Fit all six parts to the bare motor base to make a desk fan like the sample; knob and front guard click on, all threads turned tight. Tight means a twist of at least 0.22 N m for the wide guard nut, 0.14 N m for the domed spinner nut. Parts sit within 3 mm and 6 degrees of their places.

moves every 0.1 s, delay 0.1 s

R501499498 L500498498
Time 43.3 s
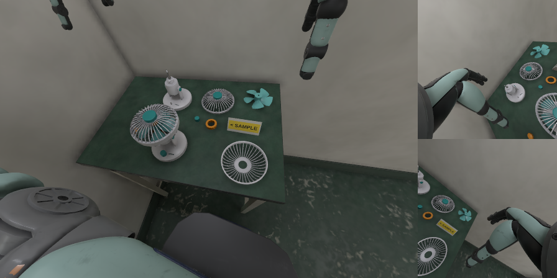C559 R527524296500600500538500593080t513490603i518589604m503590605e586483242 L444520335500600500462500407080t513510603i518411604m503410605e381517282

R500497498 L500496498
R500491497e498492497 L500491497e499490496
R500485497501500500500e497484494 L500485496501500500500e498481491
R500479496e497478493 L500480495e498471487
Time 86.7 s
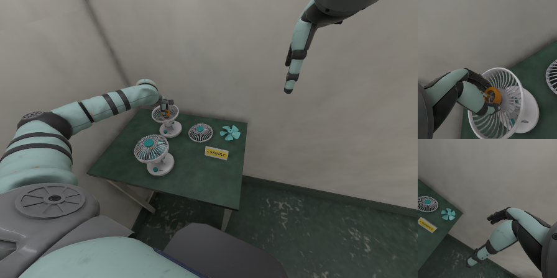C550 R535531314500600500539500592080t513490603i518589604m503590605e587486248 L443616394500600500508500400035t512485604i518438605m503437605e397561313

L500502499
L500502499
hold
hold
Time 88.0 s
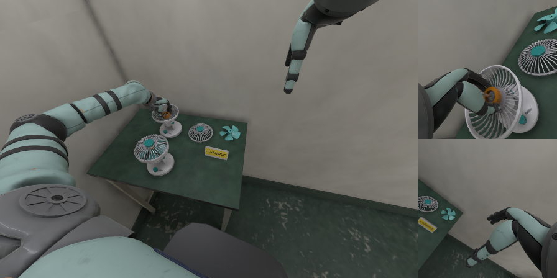C550 R535531314500600500539500592080t513490603i518589604m503590605e587486249 L443618394499600500443499418035t513485604i518438605m503438605e395562312

L500500500500546499500
L501500499500539499500
L501500499500529500500t499480495
L501500499500516500500
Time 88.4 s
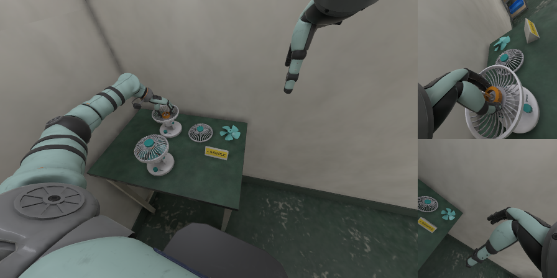C550 R535531314500600500539500592080t513490603i518589604m503590605e587486249 L442618394500600500405500470035t515485605i518438605m504438605e405568318

L501499499500506500500
Lt497480495
hold
Lt498485497i499510498m500504499
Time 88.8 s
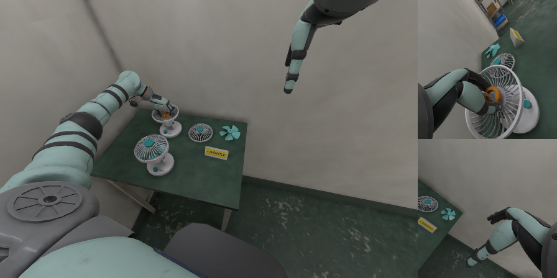C550 R535531314500600500539500592080t513490603i518589604m503590605e587486249 L442618394500600500401500485034t515485604i518438605m504438605e410568321

L501499499500498500500t500495500i500503500m500501500
L502499499500495500500t501500500i500499500m500499500
L502498499500491500500t501501500i500498500
L502498499500484500500t501501500i500498500m500498500
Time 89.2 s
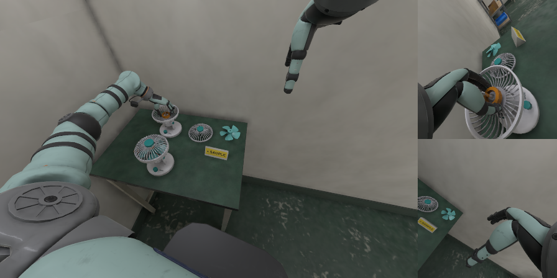C550 R535531314500600500539500592080t513490603i518589604m503590605e587486249 L442618394500600500402500481037t514487605i518437606m504438605e409568320

L501498499501471500500t501501500i500497500m500497500
R501498497 L501498499501459500500t501502500i500497500m500496500
L501497498500455499500i500497500
L501497498501454499500
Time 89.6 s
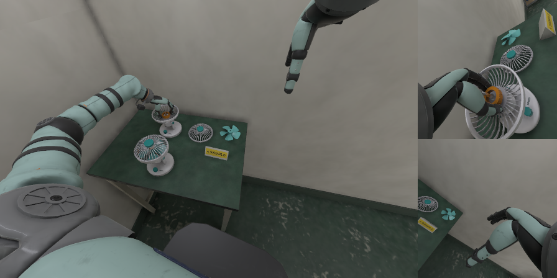C550 R535531314500600500539500592080t513490603i518589604m503590605e588486248 L443619394499600500419499442042t515490605i518434605m504435605e399566314

L501498499501454500500t500499500
L502498499500454499500t499499500
L501498500500453500500t498499500
L500498500501453500500
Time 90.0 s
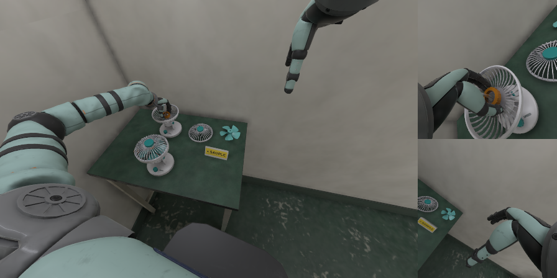C550 R535531314500600500539500592080t513490603i518589604m503590605e587486248 L443618394500600499476499403044t515490605i518433605m504433605e395560312

L500498500501453500500
L500498499500453501500m500499500
L500498499500453501500
L500498499500453501500
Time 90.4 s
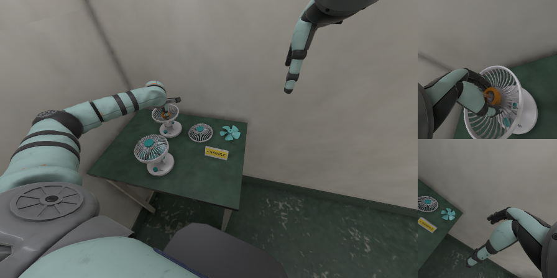C550 R535531314500600500539500592080t513490603i518589604m503590605e587486248 L443618394502600500546499411044t513490605i518433605m504433605e403563318

L500498499499453501500e540505521
L500498498499456502500
L501497498499473502500
hold
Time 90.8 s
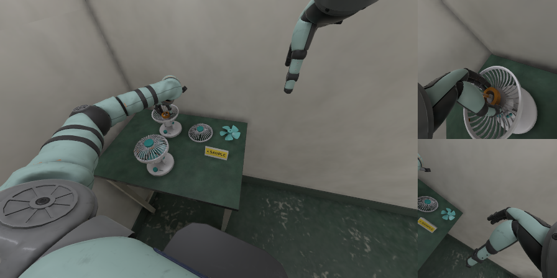C550 R535531314500600500539500592080t513490603i518589604m503590605e587486248 L442619394501600501593500462044t513490605i518433605m504432605e418566325

hold
hold
hold
hold
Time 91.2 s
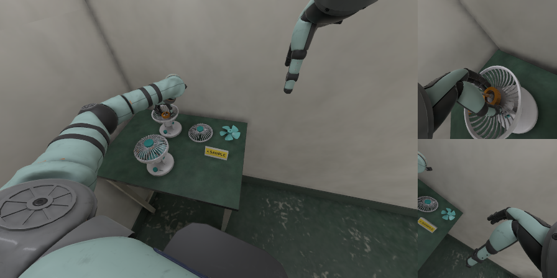C550 R535531314500600500539500592080t513490603i518589604m503590605e587486248 L442618394500600501595500469044t513490605i518433605m504432605e420566326

Lt500495500i500505500m500505500
hold
Lt500495500i500505500m500505500
Lt500496500i500500499m500499500
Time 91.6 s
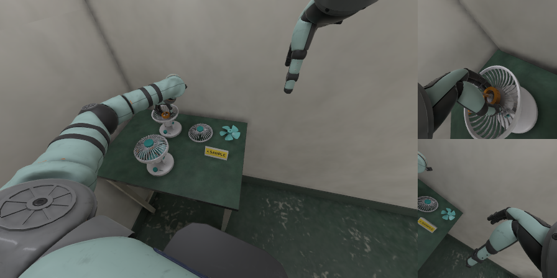C550 R535531314500600500539500592080t513490603i518589604m503590605e587486248 L442618394500600500595500469039t513487605i518435606m504435605e420566326

Lt500496499i500503499m500501499
Lt500488498i500508499m500504499
Lt501482496i499513498m500507498
Lt501482496i499513498m500507499
L501498498500506500500t501481496i499514498m500508499
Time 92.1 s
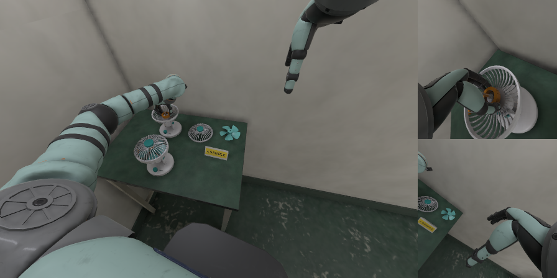C550 R535531314500600500539500592080t513490603i518589604m503590605e587486248 L442618394500600500595500469035t513484604i518437605m503435605e420566326

L501499498500517500500t500488497i500510498m500506499
L501499498500529500500t500488498
L501499497500541499500t500486497i499511498
L501500497500547499500t500483497i499511498m501507499
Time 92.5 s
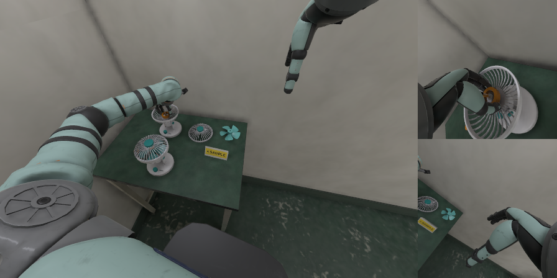C550 R535531314500600500539500592080t513490603i518589604m503590605e587486248 L443619394500600500580500440035t514484604i518437605m503436605e414566324

L501499498500549500500t500481496i499512497m501507498
L501499497500549500500
L501500497500549499500
L500500498500549499500
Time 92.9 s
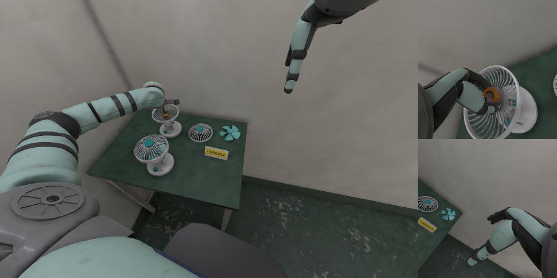C550 R535531314500600500539500592080t513490603i518589604m503590605e587486248 L443619394500600500518500402034t513484604i518438605m503436605e400563316

L499499498500549499500
L499499498500549499500
L499499499500549499500
L499499499500549499500
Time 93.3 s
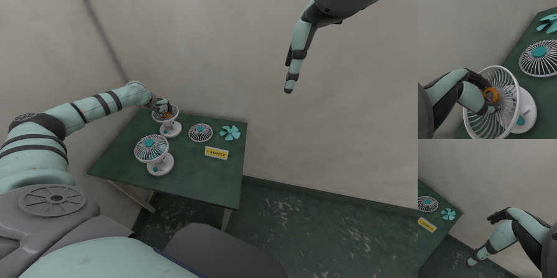C550 R535531314500600500539500592080t513490603i518589604m503590605e587486249 L443619393500600499446499416034t513484604i518438605m503436605e394561312

L499499499501549499500
L500499499501544499500
L501499500500535499500
L501499500500523500500
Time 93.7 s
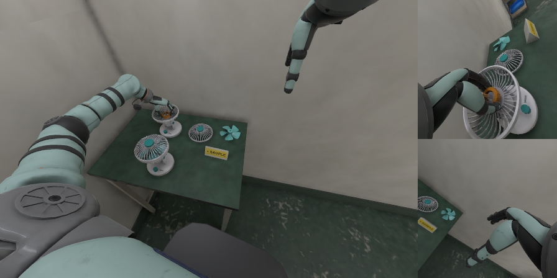C550 R535531314500600500539500592080t513490603i518589604m503590605e587486249 L443619393500600500405500470034t515484605i518438605m503437605e403568317

L501499499500510500500
Lt497481495i499511498m501506499
hold
hold
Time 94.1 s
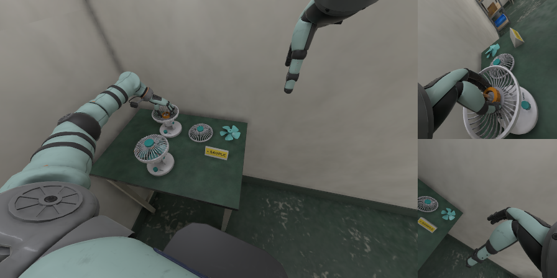C550 R535531314500600500539500592080t513490603i518589604m503590605e587486249 L442619393501600500401501484034t515485605i518438605m503437605e409568321

L502498500500499500500t498490498i499506499m500503499
L502498500500496500500t501500500i500500499m499500500
L501498500500490500500t501501500i500499500m500499500
L501497500500484500500t501501500i500498500m500498500
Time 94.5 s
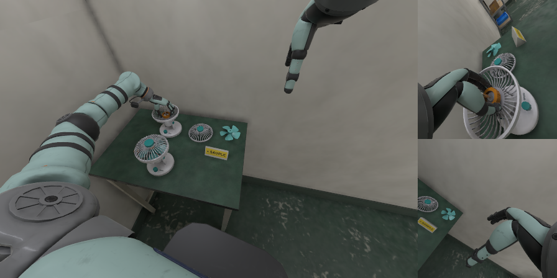C550 R535531314500600500539500592080t513490603i518589604m503590605e587486248 L443619393500600500402500479037t515487604i518438605m503437605e408568320

L501497500500471500500i500498500m500497500
L500497499500459501500t500501500i500497500m500496500e472485483
L500497498501455500500m500498500
L501498498501454499500
